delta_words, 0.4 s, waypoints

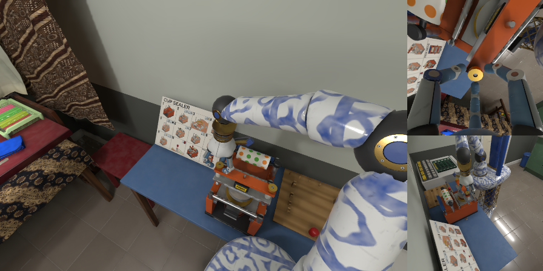R 59 544 376, 0 100 0, -44 0 -90, 39, tips 0 -28 147, 24 14 146, -24 13 146. Base. Camera 1604, 0 72 69, 100 0 0

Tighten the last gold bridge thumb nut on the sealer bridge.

R down 3 ccw 46i500500500m500501500 B500500500
